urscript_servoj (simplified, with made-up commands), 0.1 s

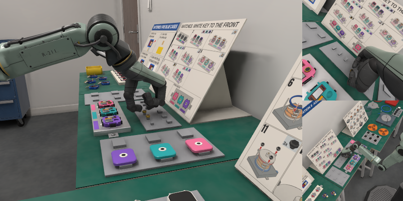R joints -13 12 92 19 -72 -22, 603 213 816, -6 7 -100, 80 60 0, 5, tips 22 39 129, 24 74 131, 8 53 89, -13 49 79. Torso joints 672. Camera 709 -461 1050, -12 95 -28, 99 12 -3
servoj([-0.2342, 0.2122, 1.6061, 0.3266, -1.2572, -0.3902])
rq_move(244)
set_thumb([0.022, 0.039, 0.129])
set_index([0.024, 0.074, 0.131])
set_middle([0.008, 0.053, 0.089])
set_ring([-0.013, 0.049, 0.079])
set_torso([0.672])

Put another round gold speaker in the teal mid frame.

servoj([-0.2323, 0.2081, 1.5963, 0.3335, -1.2386, -0.3974])
set_index([0.023, 0.073, 0.131])
